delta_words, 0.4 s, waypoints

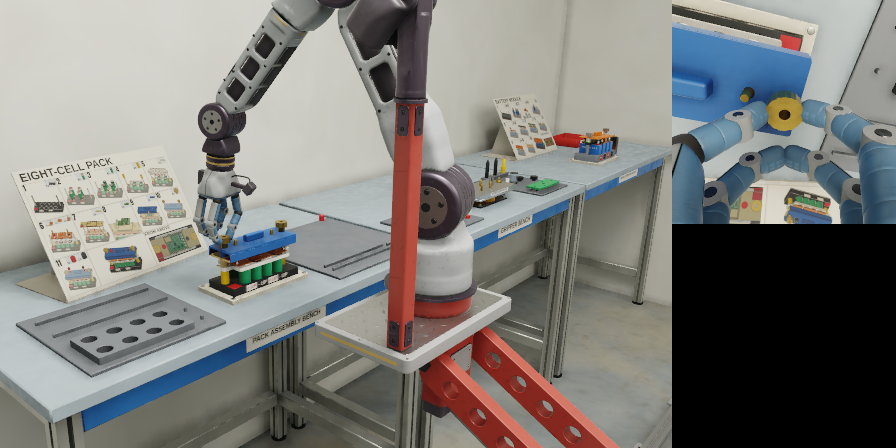R -252 434 1354, -9 99 5, -47 0 -88, 20, tips 18 -17 146, 18 19 146, -18 5 141, -18 -6 141. Base. Camera 1430, 0 29 96, 100 -1 0

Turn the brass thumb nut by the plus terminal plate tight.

R right 13 up 1 away 9 cw 51 close 15t500512495i500481493m500495499r500505499 B500500500
